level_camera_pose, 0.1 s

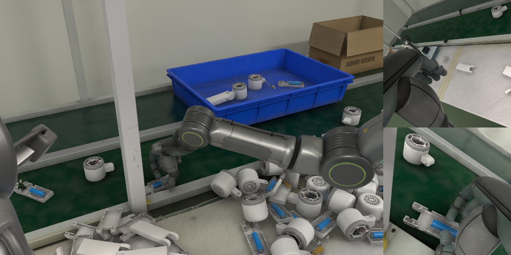R -96 619 797, -11 99 -7, -53 0 85, 9, tips 20 35 127, 22 72 129, 7 53 77, -12 50 68, -26 49 62. L -249 328 212, 0 100 0, 94 0 -33, 114, tips 18 13 147, 25 -124 148, 5 -125 149, -15 -125 145, -33 -123 122. Camera 630, -1 49 87, 100 2 0
R476655449489599493447500585009t500500500i500500500m500500500r500500500l500500500 L438582303500600500594500467114t500500500i500500500m500500500r500500500l500500500

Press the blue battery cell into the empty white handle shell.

R476654449488599493447500585010t500501500i499502500m500499505r500499503l500499503
